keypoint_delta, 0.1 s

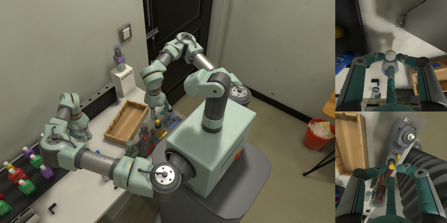R -65 885 732, 3 100 3, 71 0 -71, 28, tips 0 -22 147, 19 11 146, -19 11 147. L -423 996 690, 0 100 0, 14 0 99, 30, tips 0 21 146, 21 -12 146, -20 -12 146. Base. Camera 1958, -1 77 64, 100 2 0

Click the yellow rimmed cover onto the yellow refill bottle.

R504486548503499496496499503i500500500m499500500 L538462503498500486501500516t500493497i489506495m511505496 B500500500
